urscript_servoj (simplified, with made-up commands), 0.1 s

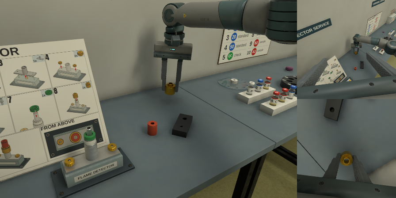R joints 89 28 -96 41 -86 85 -120, 805 -366 61, 0 -1 -100, 73 68 0, 37. L joints 108 30 -45 110 -93 92 45, 555 38 590, 60 -58 -55, -67 -74 5, 128. Torso joints 696. Camera 238 143 402, 72 -52 -46, -57 -82 3
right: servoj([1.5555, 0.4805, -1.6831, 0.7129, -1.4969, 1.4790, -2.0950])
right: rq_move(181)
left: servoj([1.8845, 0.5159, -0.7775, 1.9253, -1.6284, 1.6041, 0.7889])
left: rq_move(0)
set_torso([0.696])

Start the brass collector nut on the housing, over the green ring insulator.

right: servoj([1.5963, 0.5333, -1.6755, 0.9984, -1.5024, 1.4993, -2.1253])
right: rq_move(201)
